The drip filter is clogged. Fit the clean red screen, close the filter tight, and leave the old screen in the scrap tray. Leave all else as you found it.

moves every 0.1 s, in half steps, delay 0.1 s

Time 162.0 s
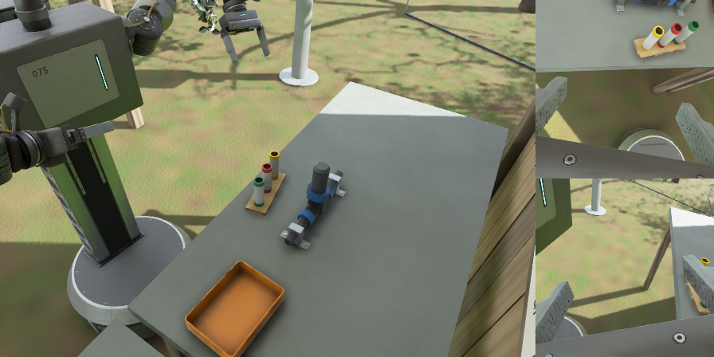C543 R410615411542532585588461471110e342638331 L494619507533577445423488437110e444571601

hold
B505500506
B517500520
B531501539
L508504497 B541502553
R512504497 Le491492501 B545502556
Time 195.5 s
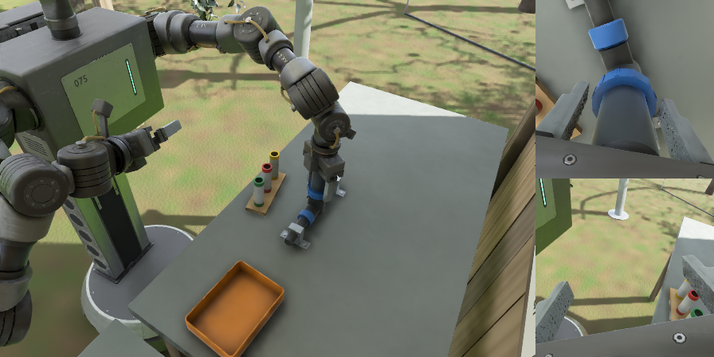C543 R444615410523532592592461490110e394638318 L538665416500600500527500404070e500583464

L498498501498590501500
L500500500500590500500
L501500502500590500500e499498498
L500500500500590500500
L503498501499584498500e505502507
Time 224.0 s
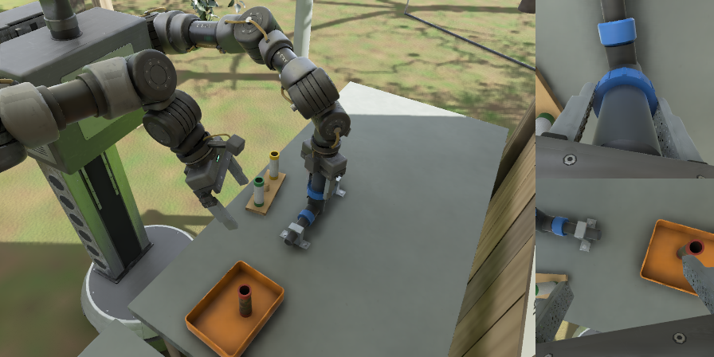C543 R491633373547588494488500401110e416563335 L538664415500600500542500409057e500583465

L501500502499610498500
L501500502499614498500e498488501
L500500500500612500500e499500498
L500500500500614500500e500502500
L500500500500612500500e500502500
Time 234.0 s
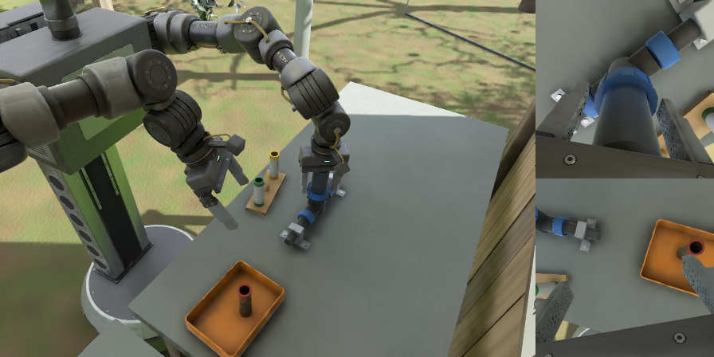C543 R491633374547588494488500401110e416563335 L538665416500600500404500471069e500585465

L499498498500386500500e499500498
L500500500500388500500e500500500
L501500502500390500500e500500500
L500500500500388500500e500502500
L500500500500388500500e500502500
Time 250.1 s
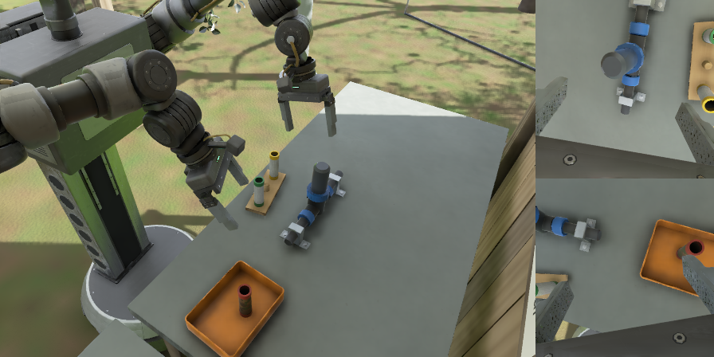C543 R491633373547588494488500401110e416563335 L530625424522595478425531559110e500552499

hold
hold
hold
hold
hold
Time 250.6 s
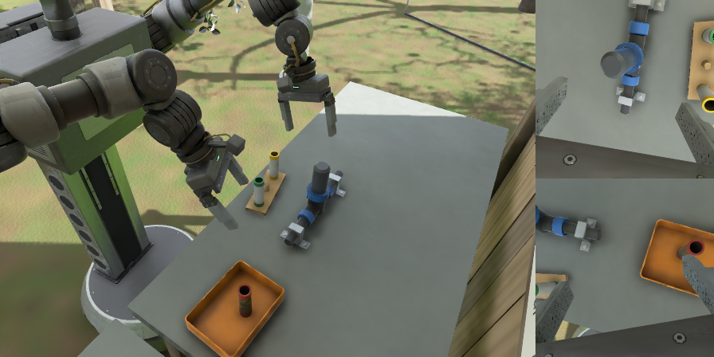C543 R491633373547588494488500401110e416563335 L530625424522595478425531559110e500552499

hold
hold
hold
hold
hold
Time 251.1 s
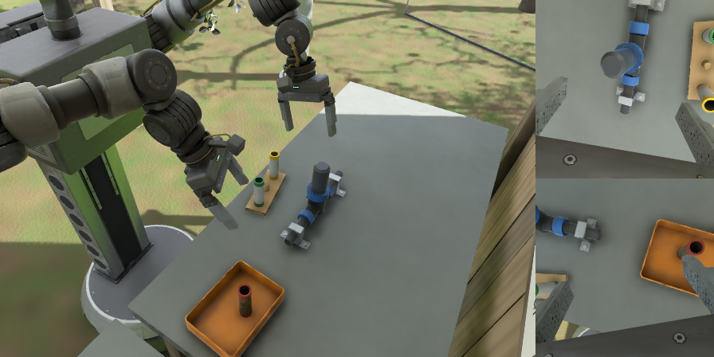C543 R491633373547588494488500401110e416563335 L530625424522595478425531559110e500552499

hold
hold
hold
hold
hold
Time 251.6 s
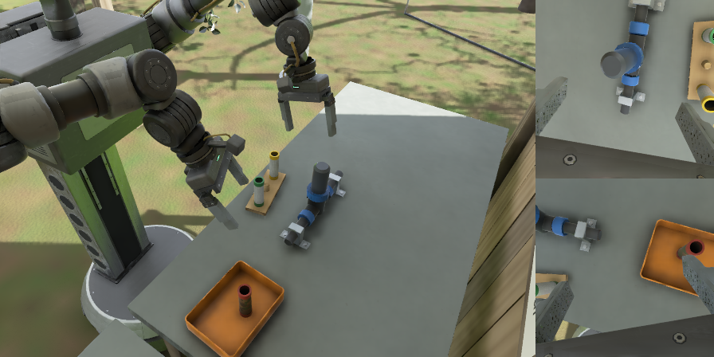C543 R491633373547588494488500401110e416563335 L530625424522595478425531559110e500552499

done
